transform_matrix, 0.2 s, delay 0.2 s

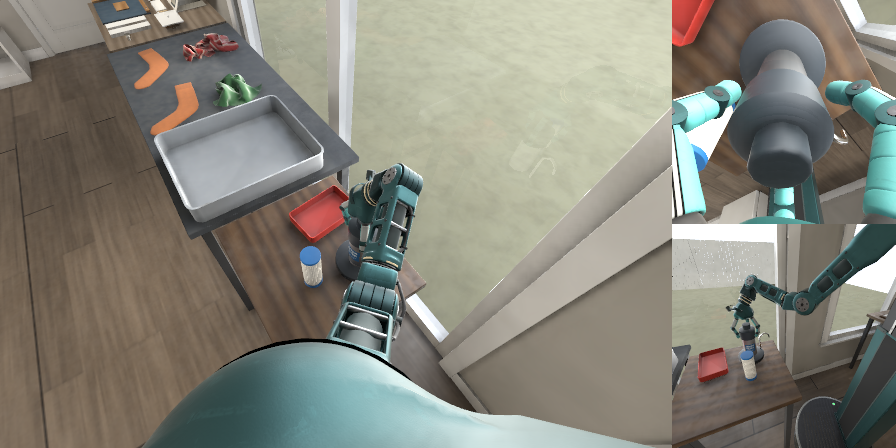R 542 -205 166, -1 0 -100, -78 -62 0, 85, tips 0 -51 152, 43 25 152, -44 26 152. Base. Head -14 55. Camera 99 -18 875, 56 -14 -82, -24 -97 0
matrix: 0.620 -0.784 -0.006 0.542 -0.784 -0.620 0.001 -0.205 -0.005 0.004 -1.000 0.166; gripper: 0.085; thumb: 0.000 -0.051 0.152; index: 0.043 0.025 0.152; middle: -0.044 0.026 0.152
base: 0.000 0.000 0.000
head: -0.243 0.960

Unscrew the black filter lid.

matrix: -0.144 -0.990 -0.002 0.543 -0.990 0.144 0.003 -0.204 -0.002 0.002 -1.000 0.165; gripper: 0.076; thumb: 0.000 -0.046 0.152; index: 0.039 0.023 0.152; middle: -0.040 0.023 0.152
